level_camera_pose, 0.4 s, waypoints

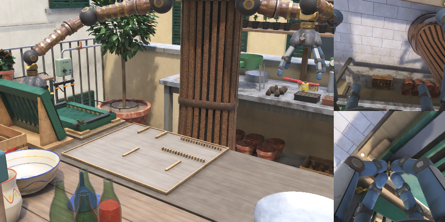R -751 635 2041, 1 100 0, 82 0 -57, 17, tips 0 -19 178, 18 0 178, 0 18 178, -18 0 178. L 591 324 1584, 0 100 0, -95 1 -31, 195, tips 0 110 179, 110 0 179, 0 -110 179, -110 0 179. Base. Camera 728, 0 31 95, 100 -1 0
R312659760501600500582500443017t500500500i500500500m500500500r500500500 L648581646500600500405501469195t500500500i500500500m500500500r500500500 B500500500

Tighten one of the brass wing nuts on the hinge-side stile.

R312660760500600500568500427017t500499500i502500500m500501500r499500500 L648581646500600500405500470195
